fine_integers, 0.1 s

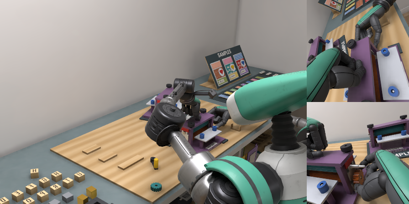R 651 -275 874, -6 83 -55, 94 24 26, 11, tips 5 33 122, 15 74 124, 7 45 63, -11 43 56, -22 42 51. L 637 -166 922, 1 -4 -100, -57 82 -4, 0, tips 34 -67 101, 21 -42 64, 5 -41 64, -10 -37 58, -22 -37 54. Base. Camera -419 806 1566, 75 -55 -37, -58 -81 2
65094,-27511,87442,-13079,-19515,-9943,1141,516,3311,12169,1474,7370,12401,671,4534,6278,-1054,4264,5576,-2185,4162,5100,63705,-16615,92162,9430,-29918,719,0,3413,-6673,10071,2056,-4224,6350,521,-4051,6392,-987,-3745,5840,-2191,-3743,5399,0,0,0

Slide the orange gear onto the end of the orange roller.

65789,-27839,87192,-12850,-19606,-9849,3,516,3611,12069,1374,7870,12401,672,4542,6280,-1005,4323,5617,-2203,4162,5126,63670,-16530,91913,9312,-30028,503,0,3433,-5235,11333,2059,-4207,6401,517,-3981,6437,-991,-3753,5819,-2167,-3746,5398,1,29,11
